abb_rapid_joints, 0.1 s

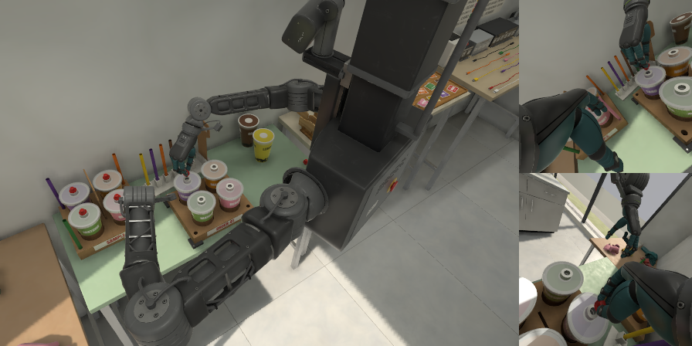R joints 71 6 -80 67 98 -60 -47, 517 150 200, -1 5 -100, -16 98 5, 5, tips 16 34 124, 24 55 126, 6 53 124, -11 43 56. L joints 87 93 -101 125 70 -42 19, 451 364 223, 0 0 -100, -94 34 0, 89, tips 14 5 124, 24 -98 126, 6 -99 125, -10 -40 66. Torso joints 449. Base. Camera -206 662 1151, 41 -53 -74, -75 -66 6
T_ROB_R: MoveAbsJ [70.9,5.7,-80.0,67.2,97.7,-60.0,-47.4], vmax, fine, tool0;
T_ROB_R: g_MoveTo 4.8;
T_ROB_R: Set_thumb [15.7,34.1,124.1];
T_ROB_R: Set_index [23.6,55.1,126.1];
T_ROB_R: Set_middle [6.3,52.8,124.5];
T_ROB_R: Set_ring [-10.8,43.3,55.6];
T_ROB_L: MoveAbsJ [86.8,92.9,-101.5,125.0,69.6,-42.3,19.5], vmax, fine, tool0;
T_ROB_L: g_MoveTo 88.8;
T_ROB_L: Set_thumb [14.5,5.2,124.3];
T_ROB_L: Set_index [23.9,-98.4,125.7];
T_ROB_L: Set_middle [6.1,-98.9,125.2];
T_ROB_L: Set_ring [-9.9,-40.0,65.9];
Set_torso [449.2];
Set_base [0.0,0.0,0.0];

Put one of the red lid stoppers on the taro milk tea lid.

T_ROB_R: MoveAbsJ [70.6,5.8,-80.0,67.3,97.6,-59.8,-47.5], vmax, fine, tool0;
T_ROB_R: g_MoveTo 0.0;
T_ROB_R: Set_thumb [18.3,42.5,122.0];
T_ROB_R: Set_index [22.0,46.2,122.9];
T_ROB_R: Set_middle [6.3,51.7,123.8];
T_ROB_R: Set_ring [-10.8,43.3,55.5];
T_ROB_L: Set_thumb [14.6,5.5,124.2];
T_ROB_L: Set_ring [-9.9,-40.5,65.4];
